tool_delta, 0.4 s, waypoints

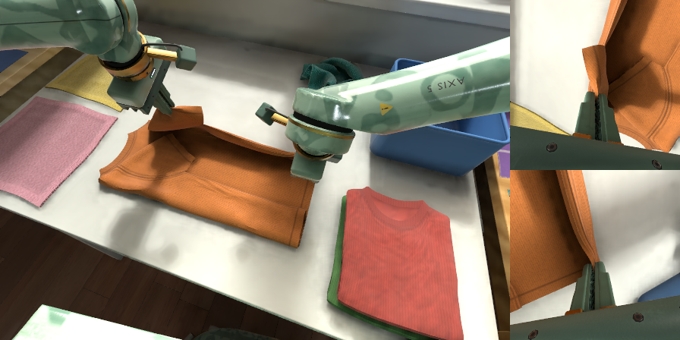R 107 399 284, 14 91 39, 29 -41 86, 3. L -173 340 366, 6 95 29, -27 30 -92, 3. Base. Head 12 57. Camera 449, 0 84 54, 100 0 0

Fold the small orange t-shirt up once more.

R499482499485499500502 L498541502510493481497
